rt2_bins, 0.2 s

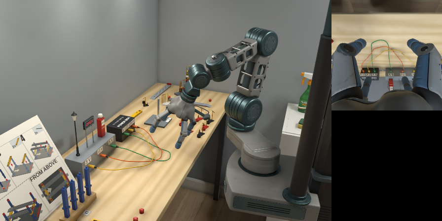R 411 -25 149, 38 -5 -92, 74 61 27, 143, tips 0 -81 158, 81 0 158, 0 81 158, -81 0 158. Base. Camera 145 1154 780, 22 -89 -41, -97 -25 2

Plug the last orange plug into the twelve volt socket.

1 128 128 128 128 128 128 28 128 128 128 128 128 128 128 128 128 128 128 128 128 128 128
